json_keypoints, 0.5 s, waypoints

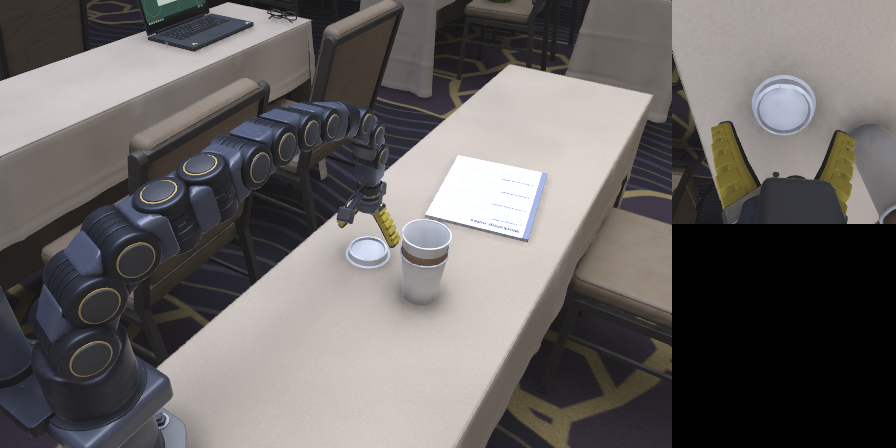R 566 -20 817, 1 0 -100, 0 -100 0, 78. Camera -185 -460 1483, 66 45 -60, 56 -83 0
{"arm": {"points": [564.9, -20.2, 936.5, 565.9, 28.9, 816.4, 566.0, -69.5, 816.6]}}

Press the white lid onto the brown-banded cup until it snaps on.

{"arm": {"points": [566.9, -24.5, 914.4, 568.5, 28.0, 796.0, 568.9, -69.7, 793.0]}}
